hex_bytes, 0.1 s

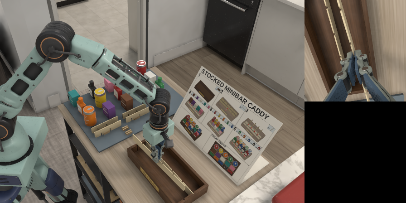R 37 918 704, 0 100 0, -78 0 -63, 2. Base. Camera 1909, 1 67 74, 100 -2 0

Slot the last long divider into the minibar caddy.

83A80482A807801845FFF800800800
